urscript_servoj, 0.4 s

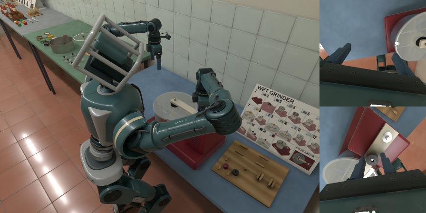R joints 129 38 -116 113 118 -79 94, 395 -144 262, 0 1 -100, -49 -87 -1, 41. L joints 134 57 -105 112 121 -103 45, 364 248 355, -1 1 -100, -18 -98 0, 110. Torso joints 326. Base. Camera -117 -727 952, 34 68 -65, 88 -48 -4
servoj([2.2580, 0.6653, -2.0280, 1.9688, 2.0647, -1.3792, 1.6490]) # right
rq_move(161) # right
servoj([2.3471, 0.9863, -1.8248, 1.9517, 2.1151, -1.7976, 0.7898]) # left
rq_move(0) # left
set_torso([0.326])
set_base([0.000, 0.000, 0.0000])

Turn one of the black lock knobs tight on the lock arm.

servoj([2.1506, 0.6964, -1.9030, 1.9661, 2.0020, -1.4608, 0.7838]) # right
servoj([2.3447, 0.9879, -1.8263, 1.9550, 2.1126, -1.7946, 0.7903]) # left
set_torso([0.327])
